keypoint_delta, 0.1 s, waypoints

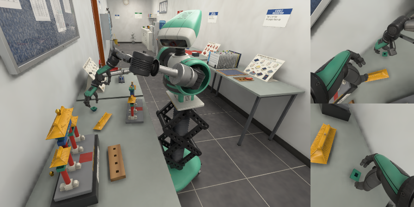R -477 604 1023, 0 100 0, -54 0 -84, 58, tips 15 10 124, 24 83 126, 7 84 125, -10 40 66, -21 39 59. L -329 390 935, -1 100 -1, 99 1 10, 31, tips 15 -24 124, 24 -70 126, 6 -69 125, -10 -41 66, -21 -39 60. Base. Camera 672, 2 50 87, 100 -3 0

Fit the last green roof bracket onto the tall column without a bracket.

R499524500497500497502500505t500500500m500500500r500500500l500500500 L500501500504499500496499500t500500500i500500500m500500500r500501500l500500500 B500500500
